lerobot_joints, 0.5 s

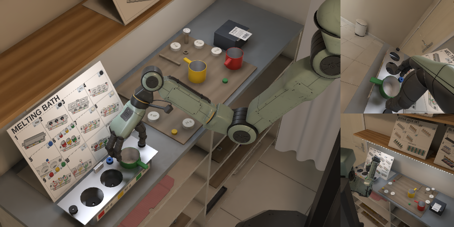R joints 11 25 97 29 -97 -42, 663 4 115, -1 1 -100, 74 67 0, 85, tips 20 4 149, 31 108 150, 8 108 150, -13 48 79. Torso joints 704. Base. Camera 479 1080 1422, 3 -69 -72, -100 -4 0
{"j1.pos": 10.7, "j2.pos": 25.0, "j3.pos": 96.9, "j4.pos": 29.3, "j5.pos": -97.1, "j6.pos": -42.0, "grip.pos": 74, "thumb_x.pos": 19.5, "thumb_y.pos": 4.0, "thumb_z.pos": 148.7, "index_x.pos": 30.7, "index_y.pos": 108.1, "index_z.pos": 150.0, "middle_x.pos": 8.2, "middle_y.pos": 108.1, "middle_z.pos": 150.0, "ring_x.pos": -13.5, "ring_y.pos": 48.2, "ring_z.pos": 79.3, "t1.pos": 704.2, "forward.pos": 0.0, "left.pos": 0.0, "turn_left.pos": 0.0}

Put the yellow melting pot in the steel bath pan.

{"j1.pos": 15.9, "j2.pos": 19.2, "j3.pos": 107.4, "j4.pos": 22.6, "j5.pos": -96.2, "j6.pos": -29.8, "grip.pos": 74, "thumb_x.pos": 19.7, "thumb_y.pos": 3.8, "thumb_z.pos": 148.7, "index_x.pos": 30.4, "index_y.pos": 108.7, "index_z.pos": 150.0, "middle_x.pos": 8.1, "middle_y.pos": 107.9, "middle_z.pos": 150.0, "ring_x.pos": -13.5, "ring_y.pos": 48.4, "ring_z.pos": 79.2, "t1.pos": 704.2, "forward.pos": 0.0, "left.pos": 0.0, "turn_left.pos": 0.0}
